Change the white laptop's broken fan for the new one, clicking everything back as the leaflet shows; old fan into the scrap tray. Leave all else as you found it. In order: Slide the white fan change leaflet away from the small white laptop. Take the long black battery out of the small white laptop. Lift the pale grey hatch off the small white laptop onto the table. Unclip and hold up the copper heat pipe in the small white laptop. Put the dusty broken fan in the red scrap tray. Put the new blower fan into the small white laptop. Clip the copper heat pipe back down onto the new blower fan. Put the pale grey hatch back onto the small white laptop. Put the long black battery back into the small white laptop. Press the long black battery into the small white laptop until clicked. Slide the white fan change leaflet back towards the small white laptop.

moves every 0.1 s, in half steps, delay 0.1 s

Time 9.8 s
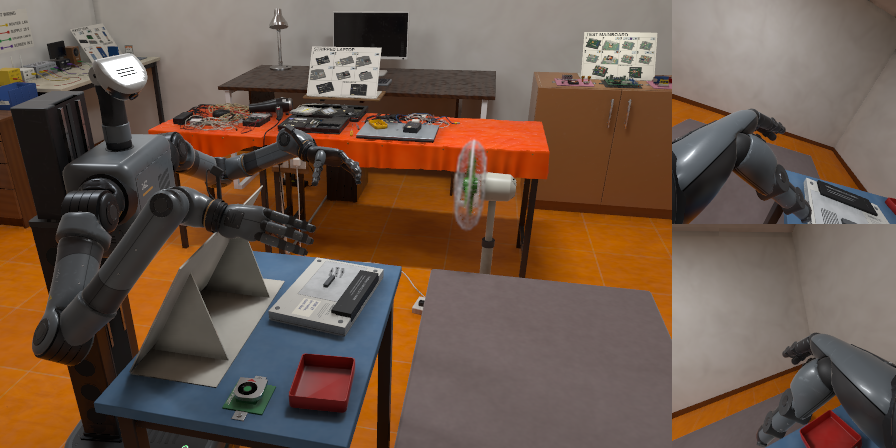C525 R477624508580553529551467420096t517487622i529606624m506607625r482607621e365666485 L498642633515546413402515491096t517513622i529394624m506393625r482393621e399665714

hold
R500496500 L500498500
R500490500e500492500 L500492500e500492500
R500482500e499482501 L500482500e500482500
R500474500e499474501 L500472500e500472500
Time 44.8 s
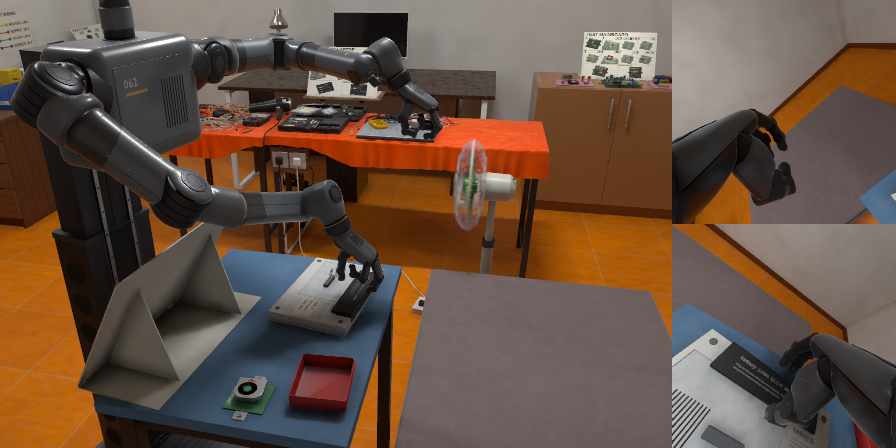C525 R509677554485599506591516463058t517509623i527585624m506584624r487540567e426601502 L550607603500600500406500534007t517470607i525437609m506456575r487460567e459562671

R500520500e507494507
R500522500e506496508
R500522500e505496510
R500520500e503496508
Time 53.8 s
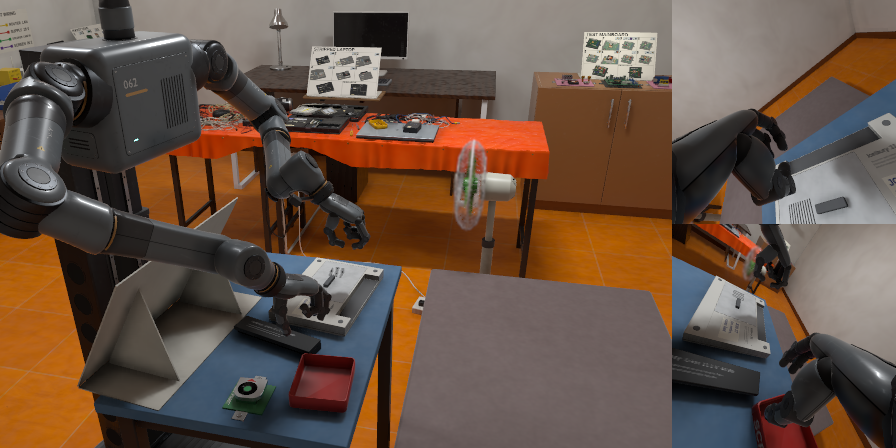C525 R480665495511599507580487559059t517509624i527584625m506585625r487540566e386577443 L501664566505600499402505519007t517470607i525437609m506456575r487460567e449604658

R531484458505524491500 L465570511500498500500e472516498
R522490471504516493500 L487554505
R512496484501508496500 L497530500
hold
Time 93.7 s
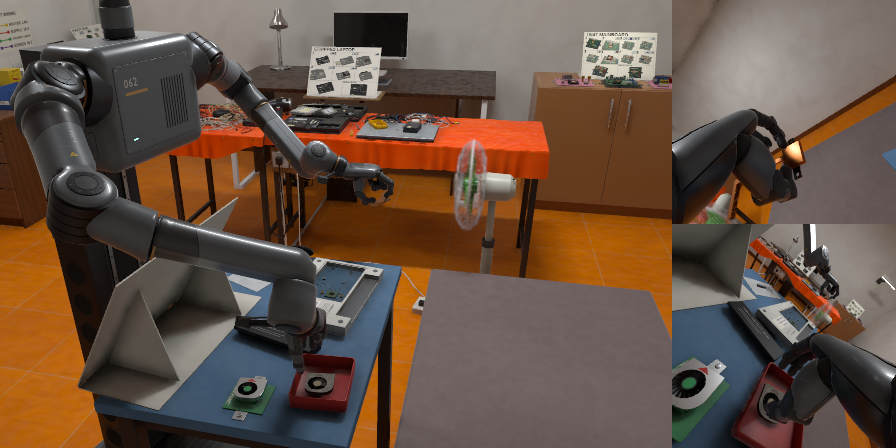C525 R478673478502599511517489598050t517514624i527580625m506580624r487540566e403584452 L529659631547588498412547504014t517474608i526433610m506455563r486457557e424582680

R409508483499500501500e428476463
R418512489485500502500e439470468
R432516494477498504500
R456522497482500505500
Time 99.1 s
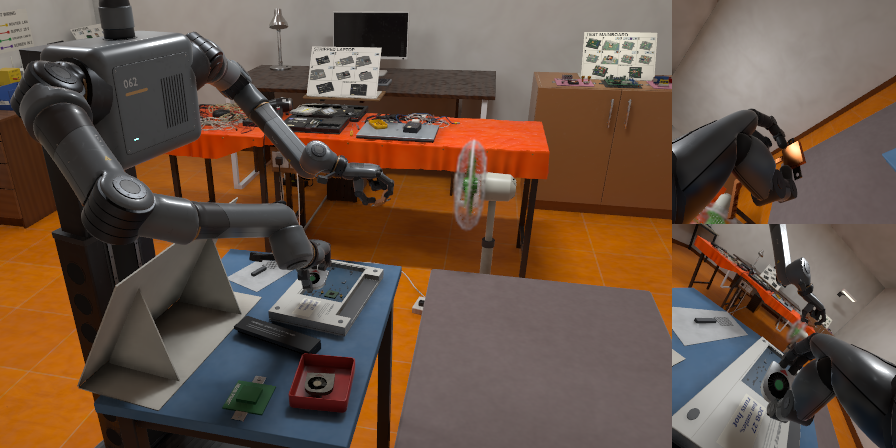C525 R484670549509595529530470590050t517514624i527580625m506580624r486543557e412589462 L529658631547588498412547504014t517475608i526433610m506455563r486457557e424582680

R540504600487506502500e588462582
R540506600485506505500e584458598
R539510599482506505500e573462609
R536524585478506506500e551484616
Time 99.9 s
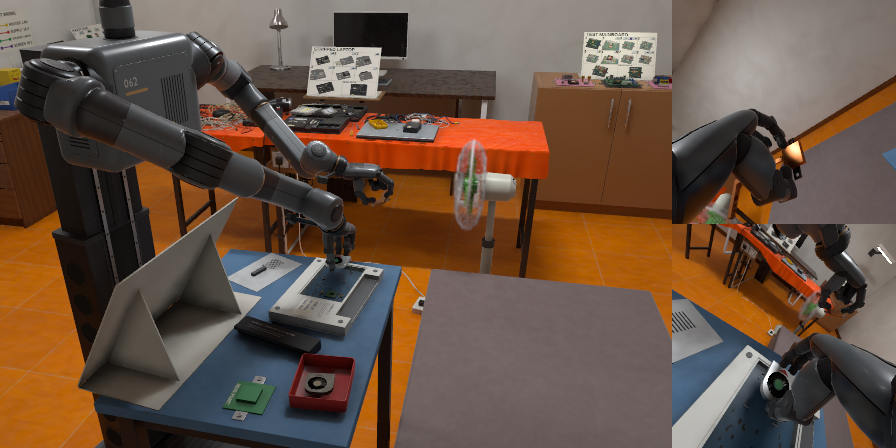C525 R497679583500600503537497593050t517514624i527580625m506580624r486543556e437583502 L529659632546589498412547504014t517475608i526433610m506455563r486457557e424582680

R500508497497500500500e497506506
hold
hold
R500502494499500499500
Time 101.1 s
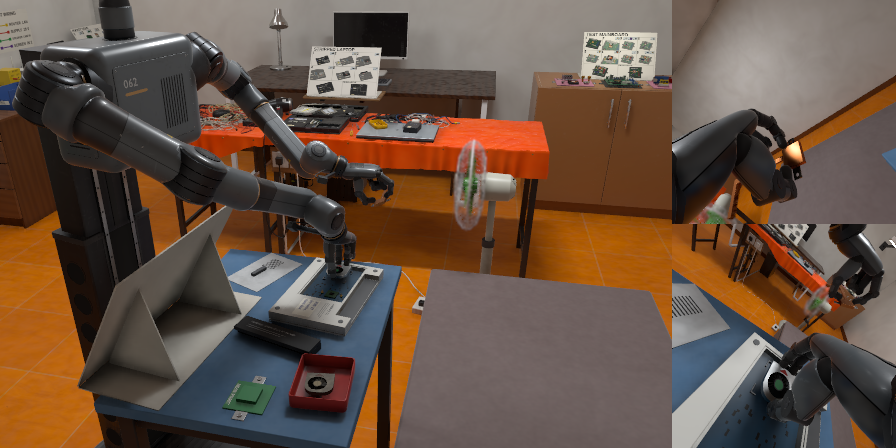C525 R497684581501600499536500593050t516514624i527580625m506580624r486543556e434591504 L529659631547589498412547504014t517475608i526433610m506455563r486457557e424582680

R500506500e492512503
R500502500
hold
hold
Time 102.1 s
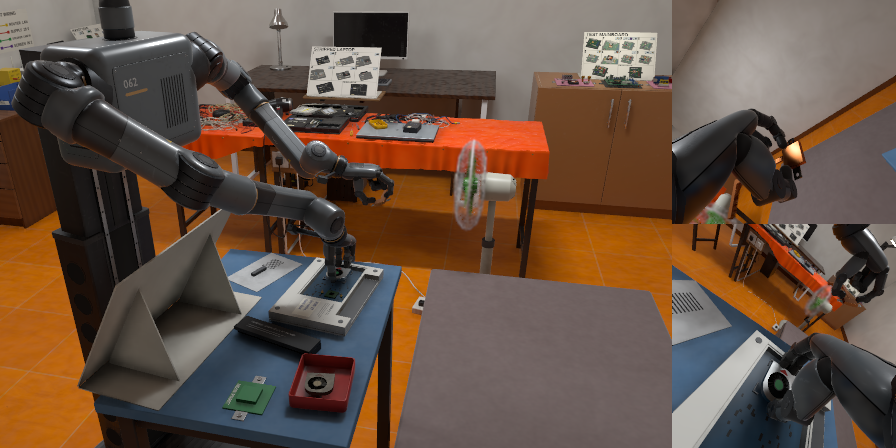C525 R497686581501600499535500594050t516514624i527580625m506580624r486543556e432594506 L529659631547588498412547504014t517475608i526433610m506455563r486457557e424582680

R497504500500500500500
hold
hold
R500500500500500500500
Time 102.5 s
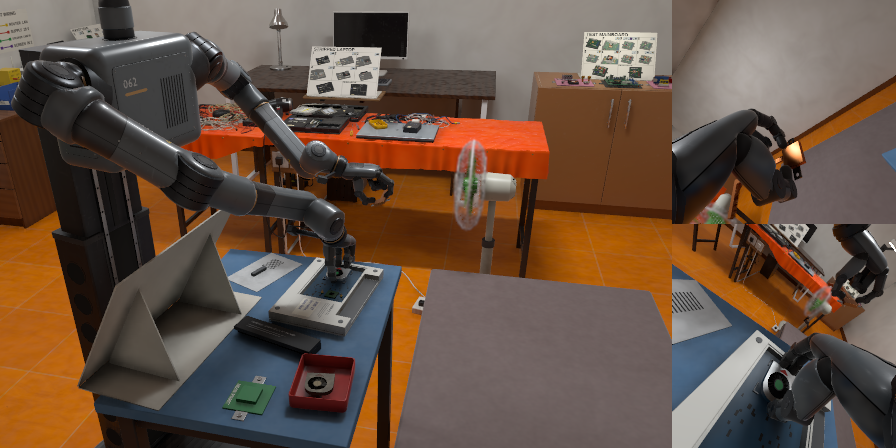C525 R497686581502600500535499594050t516514624i527580625m506580624r486543556e432594505 L529659631547588498412547504014t517475608i526433610m506455563r486457557e424582680

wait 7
Rt504537490i499481496
Rt502518497i499491499m500491498
Rt500499500i500500501m500500501
Ri500501500m500501500
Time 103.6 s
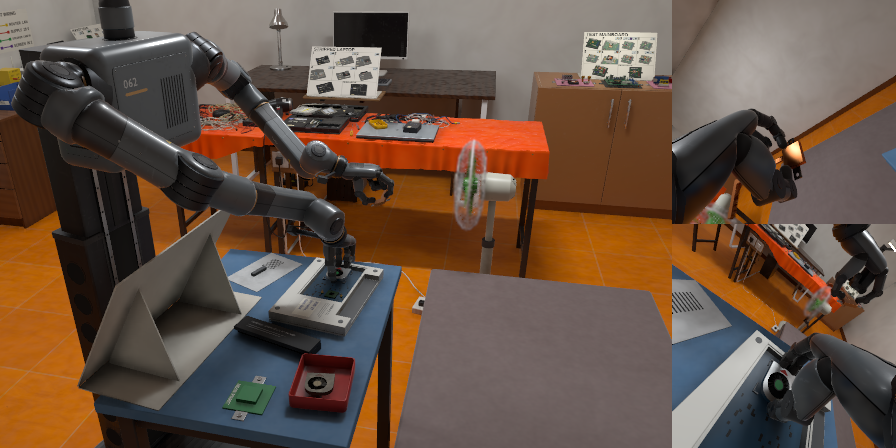C525 R497686581502600500535499594050t516514624i527580625m506580624r486543556e432594505 L529659631547588498412547504014t517475608i526433610m506455563r486457557e424582680

Rt500499500i500502500m500502500
Rt500499500i500502500m500503500
Rt500498500i500503500m500504500
Rt500498500m500506500
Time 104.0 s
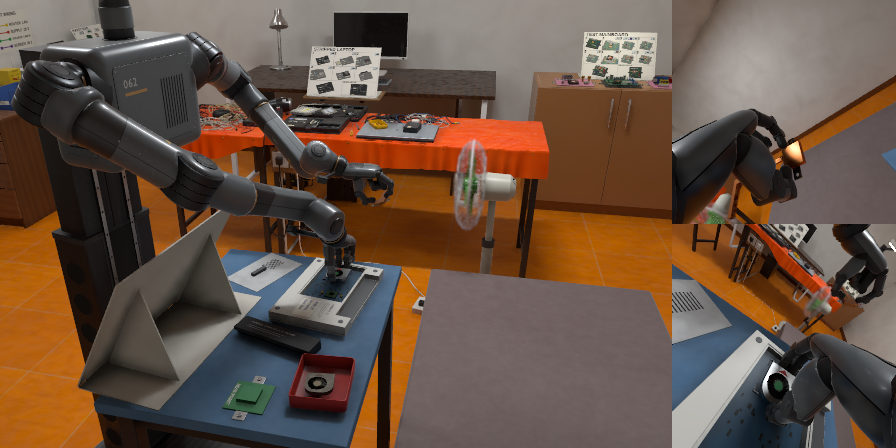C525 R497686581502600500535499594055t516510624i527582625m506581625r486543556e432594505 L529659631547588498412547504014t517475608i526433610m506455563r486457557e424582680

R499502501t500498500i500501500
R499502501499500501500t500499500i500499500m500507500
Rm500507500
Rm500507501
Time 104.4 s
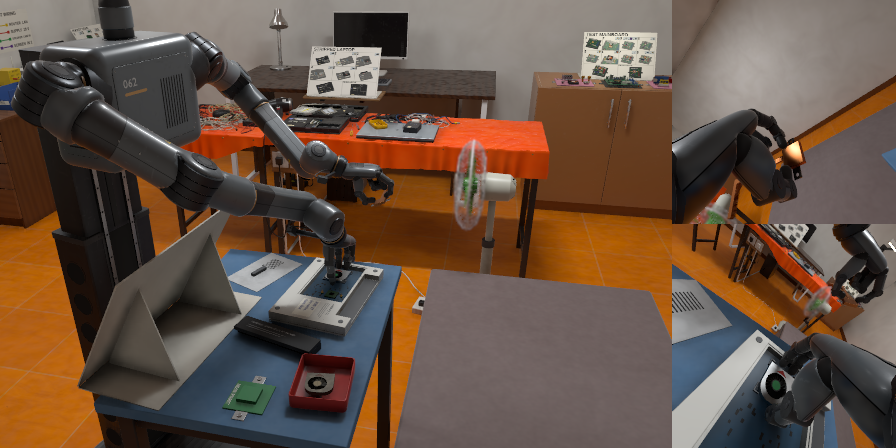C525 R497686581501600500535500594059t516508624i527584625m506582624r486543556e432594505 L529658631547588498412547504014t517475608i526433610m506455563r486457557e424582680

Rm500508501
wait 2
R497498503507502498500m500509501
R497496503514504497500
R497496503517502497500m500508500
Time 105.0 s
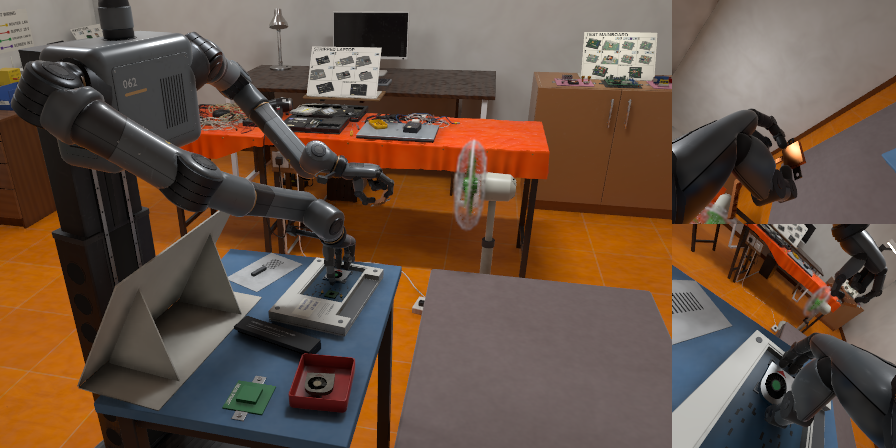C525 R497686581502600502536497593059t516508624i527583625m506585625r486543556e431595504 L529658631547588498412547504014t517475608i526433610m506455563r486457557e424582680

R499494504517500497500
R500496508513500495500m500505500
R503498508506500497500m500502500
R502500510m500500501
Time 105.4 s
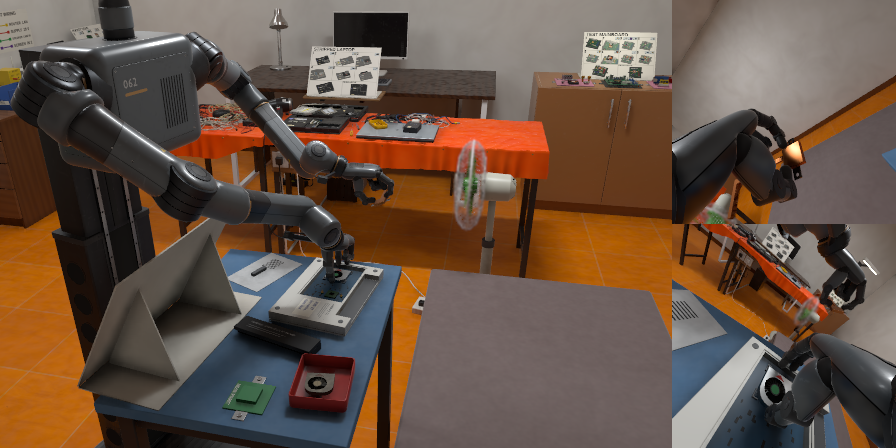C525 R497684582506599514537485592062t516508624i527583625m506590624r486543556e429598501 L529658631547588498412547504014t517475608i526433610m506455563r486457557e424582680

R503500508t500499500m500496500r500499502
R502500507m500493500
Rm500493500
Rt501502500m500493500
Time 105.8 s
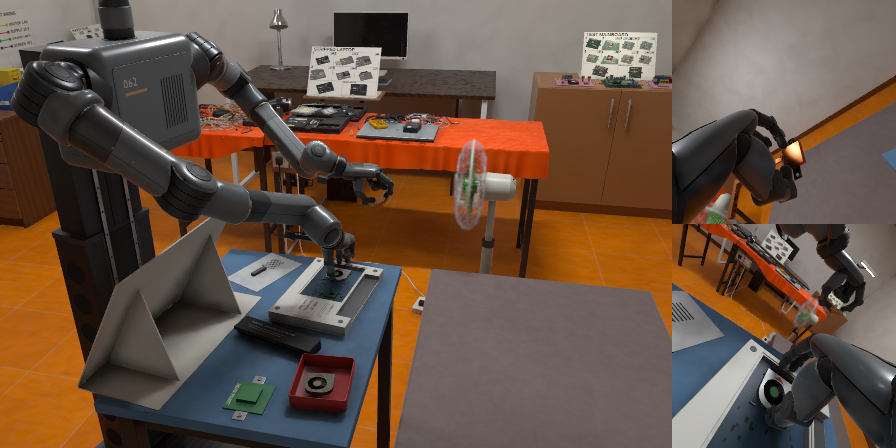C525 R497684584506599514537485592062t516505624i527580625m506587625r487542558e429598502 L529658631547588498412547504014t517475608i526433610m506455563r486457557e424582680

Ri500503500
R500502500500500500500t501504499m500496499
Rm500496499
Rt501505500
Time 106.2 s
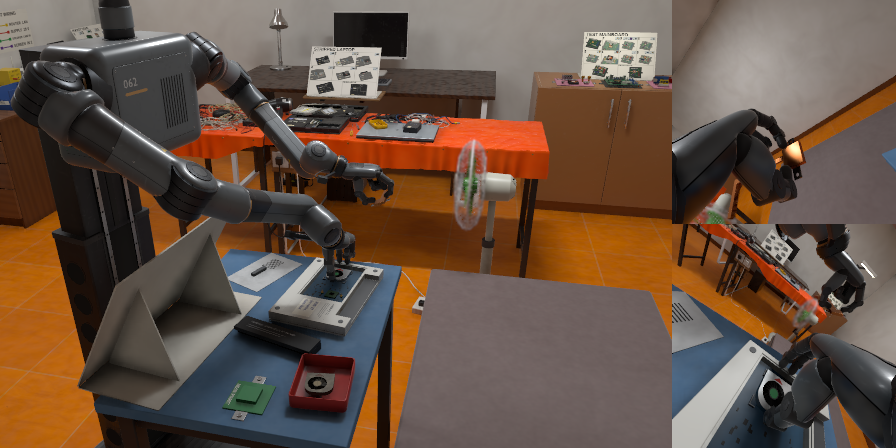C525 R497684584506599514537485592062t516505623i527583625m506583625r487542558e429598502 L529659631547588498412547504014t517475608i526433610m506455563r486457557e424582680

R500498500t501503500i500501500m500502500r500499502
R501476501t501504501i500501500m500504501r500499505
R500450500t501505501r500499505 L497500497
R498424485503504497500t500502501r500499505 L489504476502500504500
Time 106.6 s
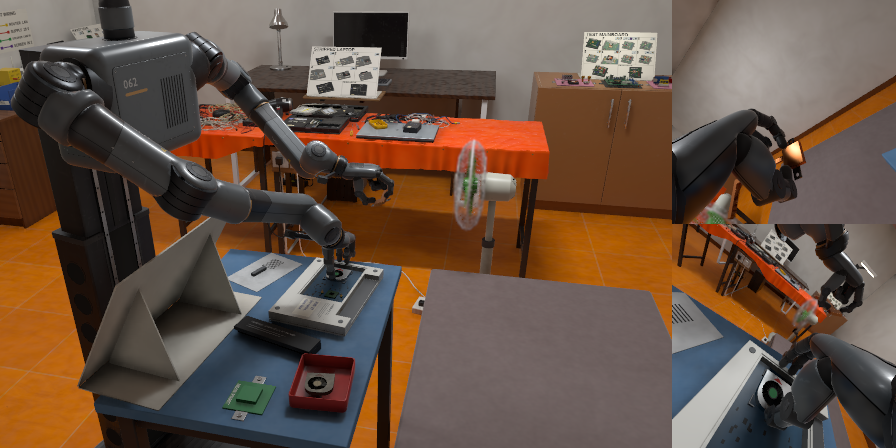C525 R498681584506599514537485592059t517509623i527584625m506583624r487541561e430595499 L529659631547588498412547504014t517475608i526433610m506455563r486457557e424582680

R496410466507508496500t499500500m500501500r500499504 L477510451503502508500
R494416439511512494500 L468512429503504511500e524504495
R490432417515516492500 L462516415503504514500e531512490
R487442406518520489500t500499500r500500501 L460518411503504514500e529522486
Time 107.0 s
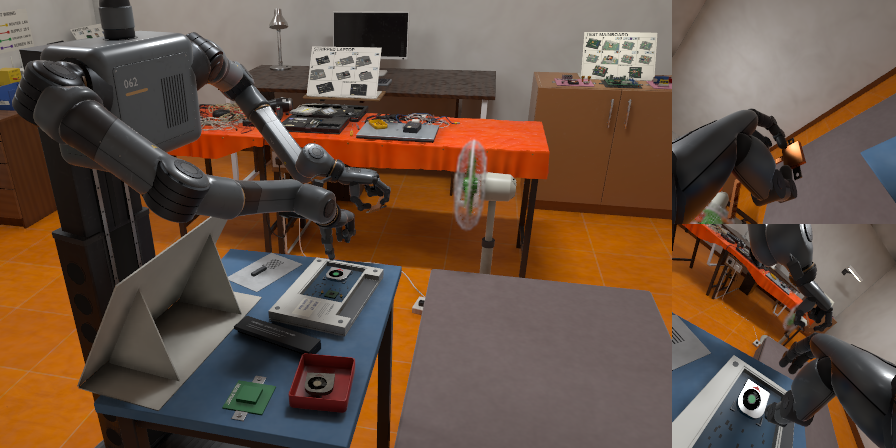C525 R497663575511598519542478588059t517510624i527584625m506585625r487540566e424592478 L523661620540591498409540506014t517475608i526433610m506455563r486457557e429584678

R488446401518522489500 L457520411503504514500e523534481
R488452399517522491500 L457518411503504514500e520542475
R486458397514522491500 L457518411502504513500e519546471
R486470394511522494500 L459520412502504513500e516552465
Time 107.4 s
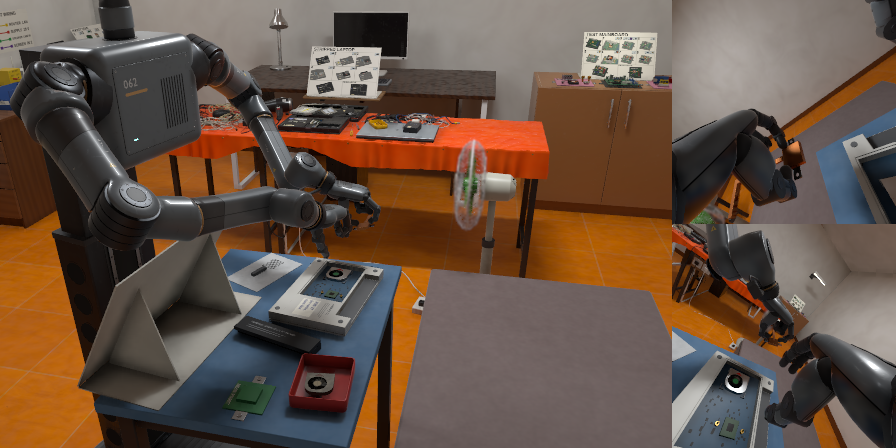C525 R494651553522593528554464576059t517509624i527584625m506585625r487540567e406594460 L513666600531595500405531510014t517474608i526433610m506455563r486457557e433593673

R488480390508522497500 L459520412502504513500e514556458
R489490389506524500500 L459520409502504510500e511558453
R490500390500524503500 L457520411503504508500e510558449
R491512393497524506500 L457520411502504507500e508556445
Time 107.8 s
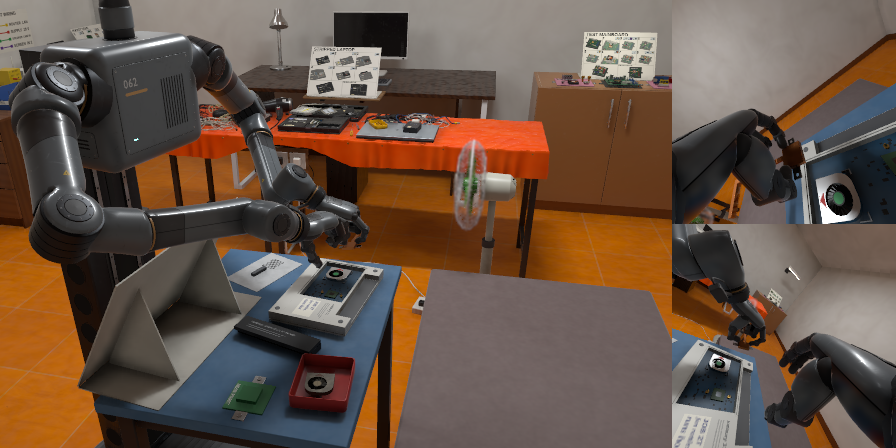C525 R492647530529591529565459564059t517509624i527584625m506585625r487540567e390592451 L504670581523597501404523513014t517474608i526433610m506455563r486457557e436606663

R489522394495524509500 L459522415500504508500e506552440
R491530398492524512500 L465534426503504514500e508544442
R492538400491524513500 L475548441504502520500e509536446
R494542404489522515500 L488546466502502518500e510522463
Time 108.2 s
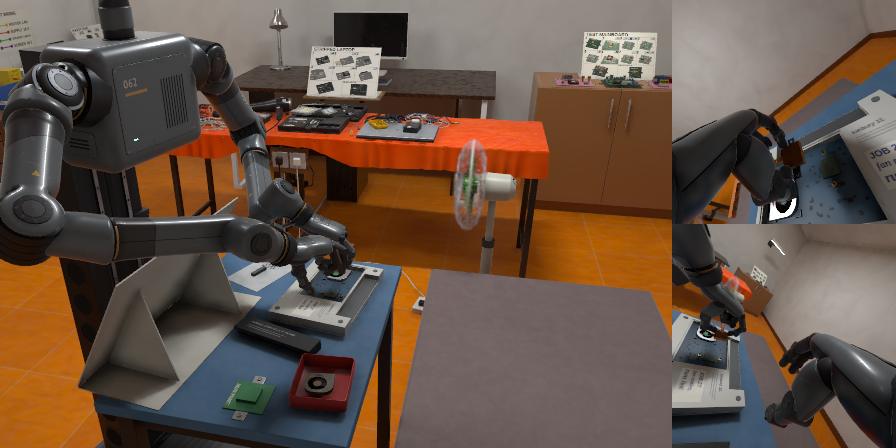C525 R490652507527594519579467552059t517509624i527584625m506585625r487540567e380590448 L495677564515599502402514516014t517474608i526433610m506455563r486457557e437616650

R494540410489520515500 L497536489500500514500e508510483
R495532429492516512500 L501520499500500508500
R495522452495512509500
R496510475
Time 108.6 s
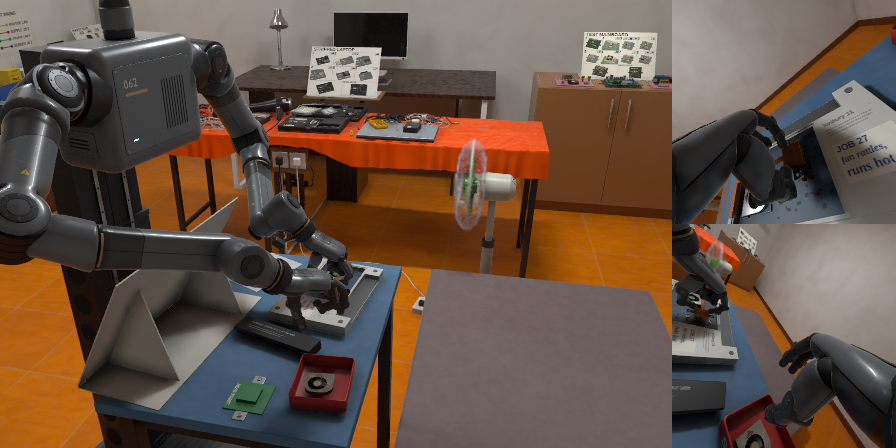C525 R489660490520597511587477543059t517509624i527584625m506585625r487540567e378589447 L494684561506600503402505517014t517474608i526433610m506455563r486457557e439617647

hold
R500500500
hold
hold
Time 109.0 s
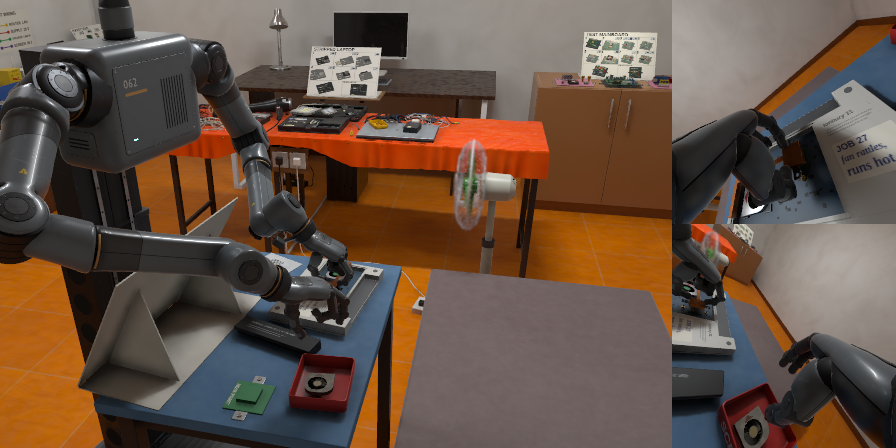C525 R488661487519598509589479541059t517509624i527584625m506585625r487540567e378588446 L494684561506600503402505517014t517474608i526433610m506455563r486457557e439617647

hold
L500500503
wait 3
L500502500503500500500
L501506499506502500500
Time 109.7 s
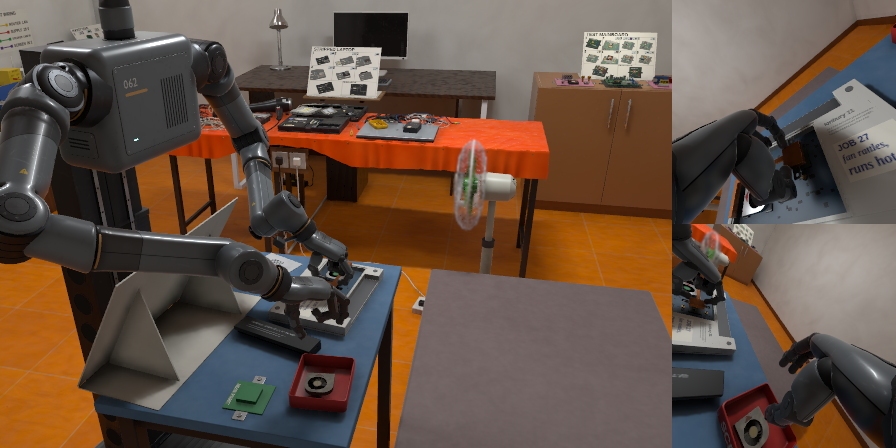C525 R488661487519598509589479541059t517509624i527584625m506585625r487540567e378588447 L494684561506600503402505517014t517474608i526433610m506455563r486457557e439617648

L503508497506504500500
L501508499
L499508499
L499508499
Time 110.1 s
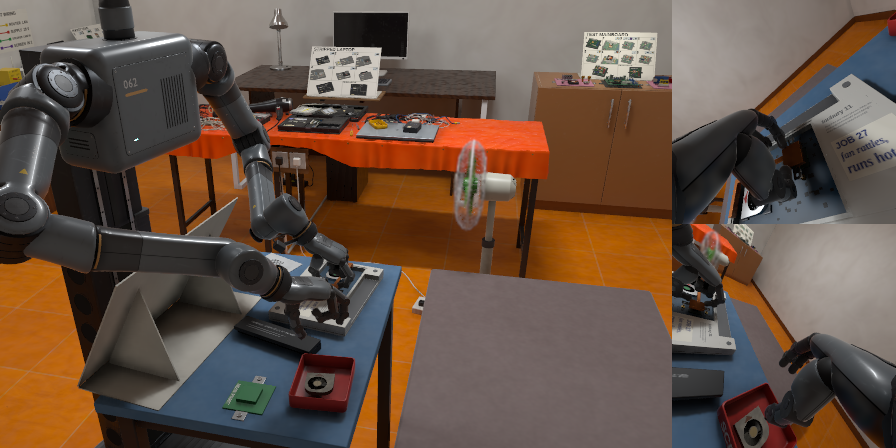C525 R488661487519598509589479541059t517509624i527584625m506585625r487540567e378588447 L494686561506600506402505519014t517474608i526433610m506455563r486457557e439618646

L500510500
L500510500
L500508500
L500508500
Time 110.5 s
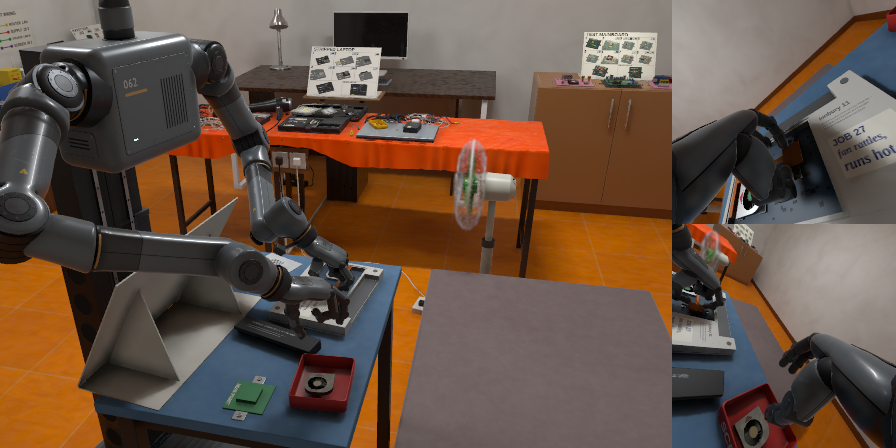C525 R488661487519598509589479542059t517509624i527584625m506585625r487540567e378588447 L494688561506600506402505519014t517474608i526433610m506455563r486457557e439618646

L500510500
L500514500
L500518500
L499522501
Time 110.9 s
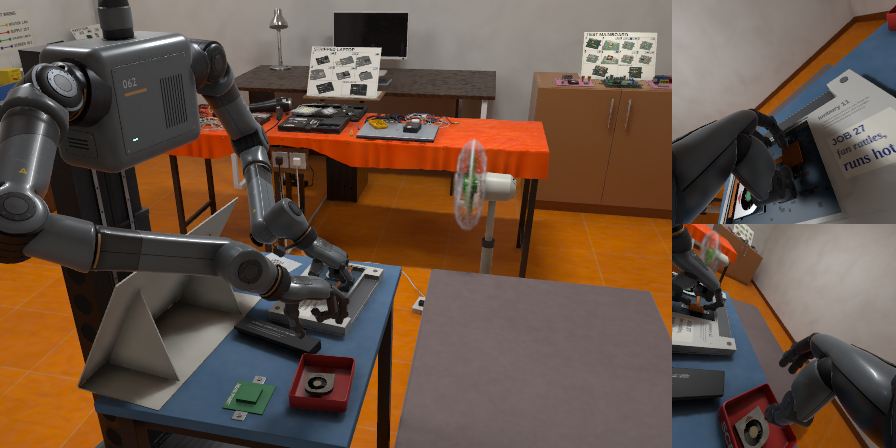C525 R488661487519598509589479542059t517509624i527584625m506585625r487540567e378588447 L494688561506600506402505519014t516475607i526433610m506455563r486457557e439618645

L499522501
hold
hold
R504502498 L500514500t502489497i499512495
L500508500t500500501i500501500
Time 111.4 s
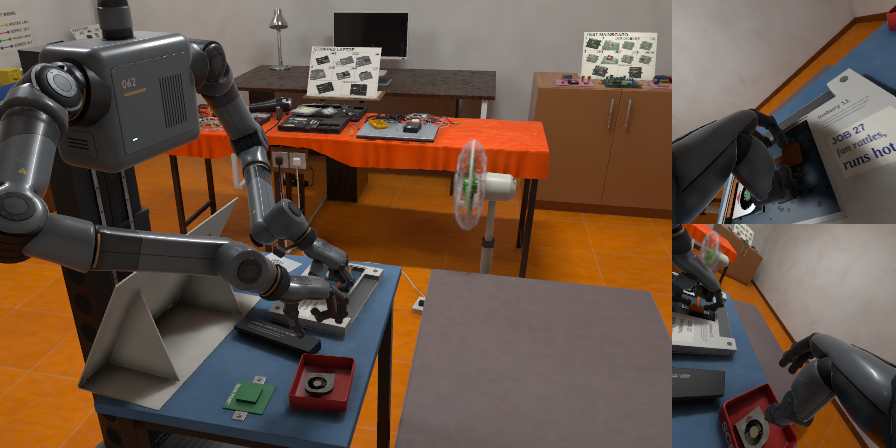C525 R488661487519598509589479542059t517509624i527584625m506585625r487540567e378588447 L494689561507600506402505519014t516475607i526433609m506455563r486457557e439618645

L500504500t500501500i500499500
L499500499t500502500i500498500
Lt500503500i500497500
L500494500t500503500i500497500
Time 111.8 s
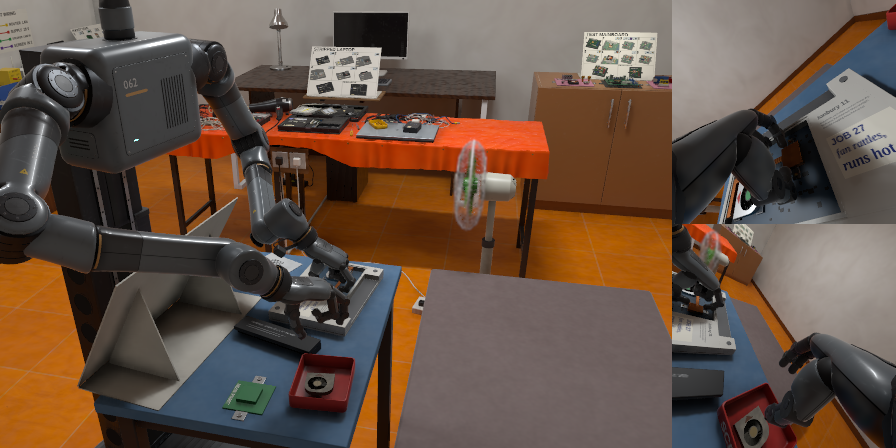C525 R488661487519598509589479541059t517509624i527584625m506585625r487540567e378588447 L494688561506600506402505519016t516476607i526432609m506455563r486457557e439618645

L500474503i500497500m500501504r500501503
L499454507t501501500m500500506r500502506e503488517
L494444530498502490500m500500506r500503507e493474543
L488446560495504479500m500500506r500501506e476456573
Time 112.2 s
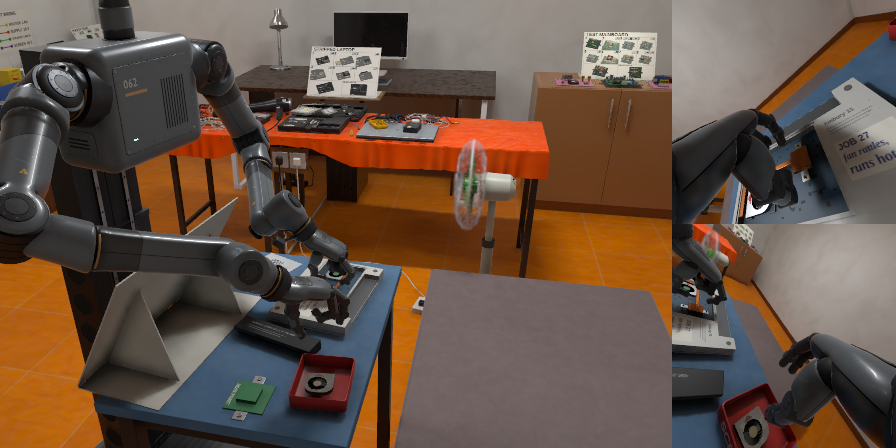C525 R488661486519598509589479541059t517509624i527584625m506585625r487540567e378588447 L494680563509599506402508519020t517479607i526428610m506455568r487459562e438615650

L480464586492506473500m500500505r500500504e459438591
L474484601490508469500m500501505e449424592
L464494606489510468500i500501499r500500502e448416585
L453498601491510472500e454414572
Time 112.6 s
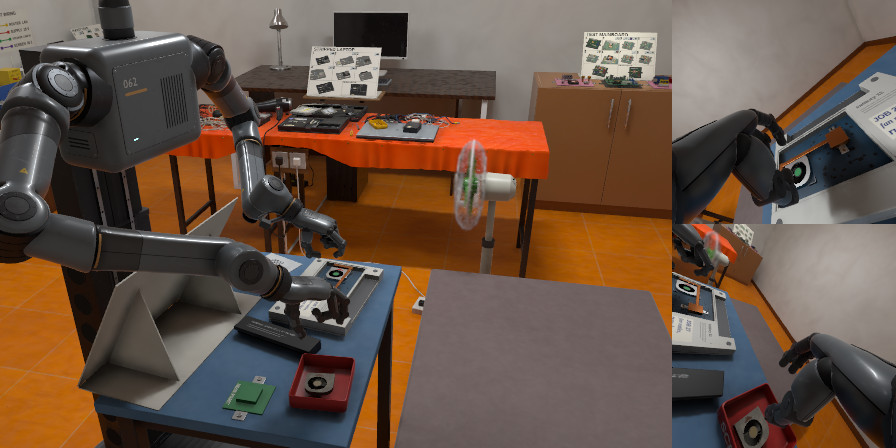C525 R488661487519598509589479542059t517509624i527584625m506585625r487540567e378588447 L489674584530595498407530523020t517479607i526428609m506456574r487460566e429600669

L437502589494512480500e465418555
L420506571494512489500e475428542
L407510541497512503500
L399512512502510515500
